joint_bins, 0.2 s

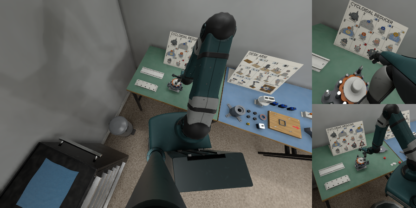R joints 11 45 131 -36 29, 519 -59 151, 16 27 -95, 83 -56 -2, 96, tips 15 -35 108, 21 129 107, 4 127 110. Torso joints 801. Base. Camera -4 169 926, 36 -2 -93, -7 -100 0

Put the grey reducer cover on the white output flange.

129 128 127 129 125 255 128 131 131 128 124 132 128 123 132 128 128 128 128
